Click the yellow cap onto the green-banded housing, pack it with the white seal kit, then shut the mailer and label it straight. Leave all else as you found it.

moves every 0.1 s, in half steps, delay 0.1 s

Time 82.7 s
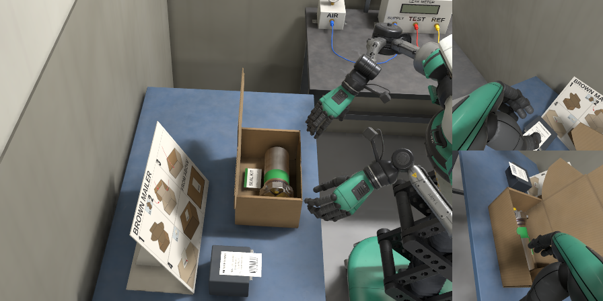C546 R579812573487598516422500437096t515488623i521606624m504606625r488607622l472604602e636789656 L552772468433563539550499587031t515476624i521430625m504430626r488429622l473427609e648774412

hold
hold
hold
hold
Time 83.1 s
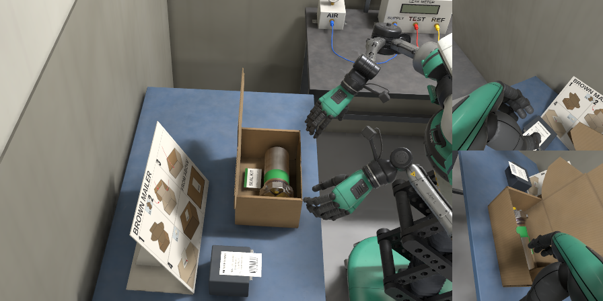C546 R579812573487598516422500437096t515488623i521606624m504606625r488607622l472604602e636789656 L552772468433563539549499587031t515476624i521430625m504430626r488429622l473427609e648774412

hold
hold
hold
hold
hold
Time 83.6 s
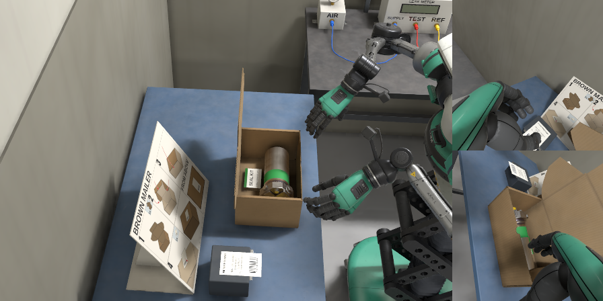C546 R579812573487598516423500437096t515488623i521606624m504606625r488607622l472604602e636789656 L552772468433563539549499587031t515476624i521430625m504430626r488429622l473427609e648774412

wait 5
R476482520490508498500t500505501i500497501m500498500r500499499l500499500 L477504507498514499500t500501500i500499500m500499500r500499500l500499500
R450466541482518496500t500511501i500489501m500492500r500494499l500495503 L454508514495528498500
R437460551477522496500t500515501i500484501m500487500r500489500l500492504 L443512518493534497500i500499500
R436462552477522496500t500513500i500487500m500487500r500488500 L441512519493534497500
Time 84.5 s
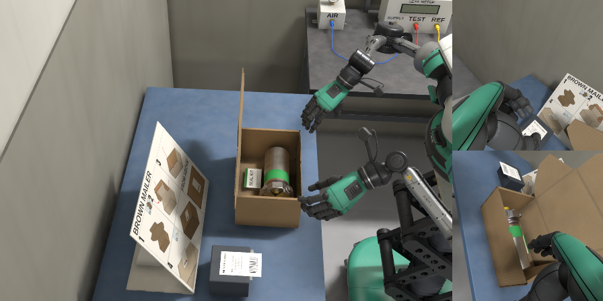C546 R574809577489599511419498442094t515493624i521601625m504604625r488604621l472603603e638788657 L547773470438565544558500582032t515477624i521430625m504429626r488429622l473427609e646776412

R437464551477522496500t499512500i500488500m500487500r500488500l500493503 L443512518495534498500
R435466550476522495500t499512500i500487500m500488500r500488500l500494503 L443510518494534499500
R435468550476522495500t500514500i500487500m500488500r500488500l500490503 L443510518494534499500
R435470551476524495500t500512500i500488500m500488500r500488500l501486502 L442510517495534498500
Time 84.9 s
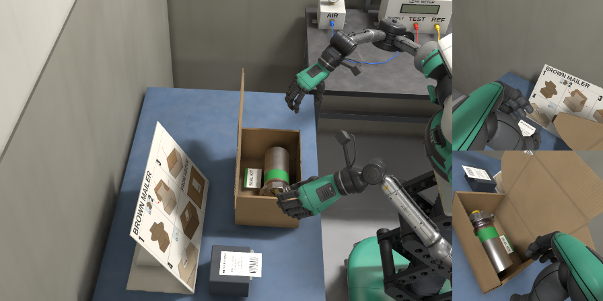C546 R561801587494600495410492456060t515510624i521583625m504586625r488589622l472593608e640787658 L536775475452568555577502564033t515477624i521429626m504429626r488428622l473426609e637783415

R435466550477524496500t500508500i500495500m500488500r500488500l501486501 L442512517495534498500
R438464549477522496500t500502500i500496500m500495500r500495500l500490500 L443512518494534499500
R442460550478520499500t500502500m500496500r500495500l500498499 L443512518494534499500
R444458549480520500500t500503499i500497500m500501500r500497500l500497499 L442512517493534497500
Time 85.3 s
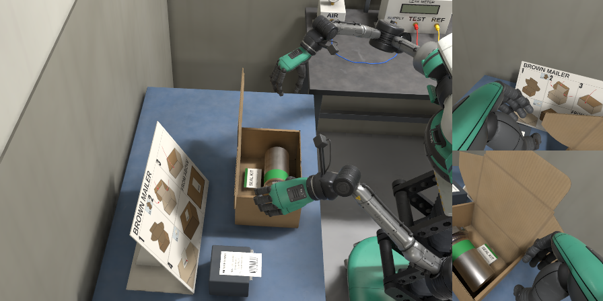C546 R547794597495597478404489474036t515521625i521573625m504573625r488575622l473577610e637787657 L524778479469572562591503542033t515477624i521429626m504429626r488428622l473426609e626788422

R444458549481522498500t500501500i500499500m500498500r500498500l500499500e478484490 L441512519495532498500
R443460549479522497500t500504499i500498500m500499500r500499500l500497500 L443512520495532498500
R440466550477522496500t501509498i500495499m500497499 L443512520494534499500
R436474548476522495500t500499500i500501500m500499500l500499500 L447510520494532499500
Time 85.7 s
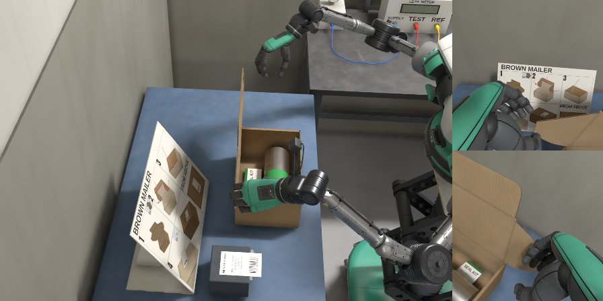C546 R535785607493593464401489490033t515523624i521570625m504572625r488572622l473575609e632784654 L512781484487576564598502518033t515477624i521429626m504429626r488428622l473426609e613789432

R436486543472522494500 L467508514496518498500
R439498538470520493500
R440502534471520491500 L501500498499500502500
R443502533476520491500
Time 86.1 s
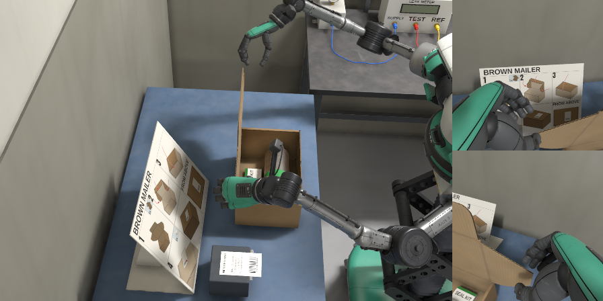C546 R521782616491584447400494507032t515523624i521571625m504571625r488572622l473574609e624783649 L505782487498578563600501502033t515477624i521429626m504429626r488428622l473426609e605787441

R464500521485514495500
hold
hold
R502500501
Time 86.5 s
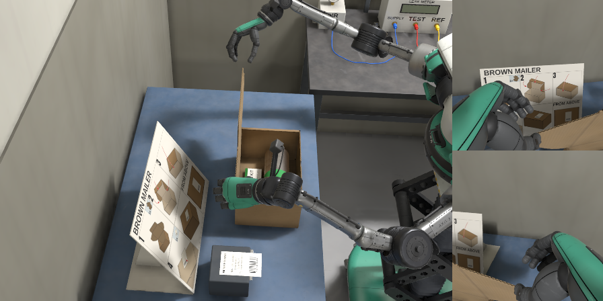C546 R513782620490578438401500517033t515523624i521571625m504571625r488572622l473574609e619782644 L505783486498578563600501502033t515477624i521429626m504429626r488428622l473426609e605787441

hold
R502504496 L501502503
R503522484499500502500 L503520521
R507544470t500502500i500498500m500498500r500497500l500497500 L506540540501500498500
